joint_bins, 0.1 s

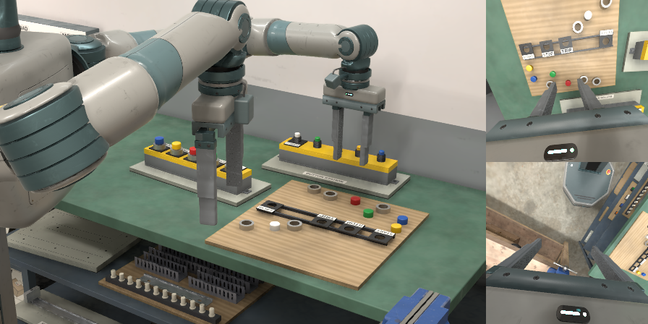R joints 113 39 -87 115 -66 98 -102, 495 -166 311, 0 0 -100, 0 100 0, 128. L joints 86 62 -80 92 88 -97 102, 610 464 141, 0 0 -100, -95 31 0, 53. Torso joints 709. Base. Camera 807 -1221 820, -24 89 -38, 97 25 0

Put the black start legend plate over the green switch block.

128 128 128 128 128 128 128 255 128 118 126 123 127 129 132 107 128 128 128 128
